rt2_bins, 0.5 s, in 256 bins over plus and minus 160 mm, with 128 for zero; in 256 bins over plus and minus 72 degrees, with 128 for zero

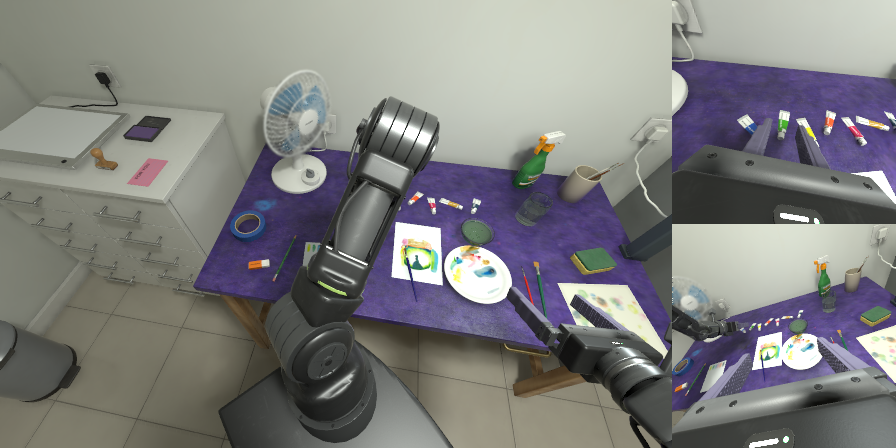R 445 18 288, 50 70 -51, 77 -63 -11, 110. L 521 539 72, 66 40 -63, 52 -86 0, 42. Camera 15 62 791, 35 50 -80, 82 -57 0

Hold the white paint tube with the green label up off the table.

0 128 128 128 128 128 128 0 132 131 120 128 128 128 168
